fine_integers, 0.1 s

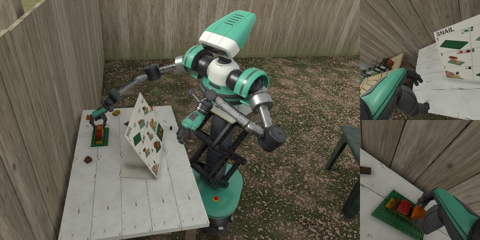R 641 -377 69, 0 1 -100, 87 -50 0, 26, tips 15 25 124, 24 65 126, 6 66 125, -10 43 55, -22 42 51. L 463 192 264, 0 0 -100, -100 0 0, 53, tips 15 -13 124, 24 -81 126, 6 -81 125, -10 -40 66, -21 -39 60. Base. Camera 1129 893 1001, -55 -63 -55, -77 63 5
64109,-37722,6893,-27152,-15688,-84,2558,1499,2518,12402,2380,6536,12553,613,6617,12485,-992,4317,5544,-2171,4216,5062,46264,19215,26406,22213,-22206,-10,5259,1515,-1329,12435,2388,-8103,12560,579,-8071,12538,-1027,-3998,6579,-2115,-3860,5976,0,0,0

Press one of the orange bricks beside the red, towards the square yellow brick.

64195,-37747,6403,-27250,-15615,-64,1075,1805,5487,11384,2160,4983,12020,553,5172,11917,-1007,4347,5529,-2120,4172,5141,46232,19203,26422,22212,-22206,-2,5252,1482,-1314,12434,2386,-8123,12561,582,-8052,12534,-1033,-4006,6556,-2079,-3860,5971,1,1,2
